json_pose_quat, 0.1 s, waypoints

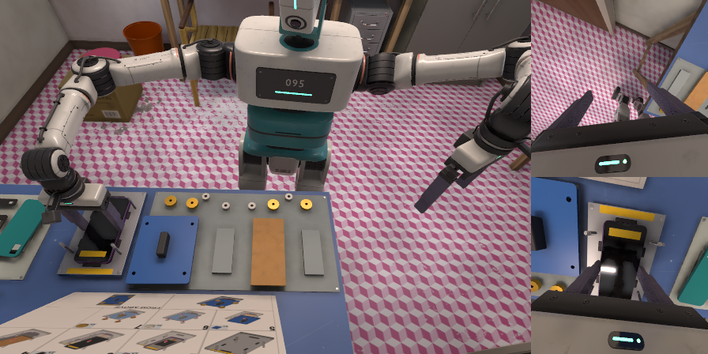R 484 -476 37, 0 0 -100, 9 -100 0, 86. L 399 354 216, 0 0 -100, 58 -82 0, 128. Base. Camera 797 -23 743, -60 -4 -80, -10 99 3
{"right": {"position": [0.484, -0.476, 0.037], "rotation": [0.001, 0.999, 0.046, -0.002], "gripper": 0.086}, "left": {"position": [0.399, 0.354, 0.216], "rotation": [0.000, -0.953, -0.304, 0.002], "gripper": 0.128}, "base": [0.000, 0.000, 0.000]}

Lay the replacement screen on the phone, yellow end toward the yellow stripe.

{"right": {"position": [0.484, -0.476, 0.035], "gripper": 0.082}, "left": {"position": [0.398, 0.354, 0.216]}, "base": [0.000, 0.000, -0.001]}
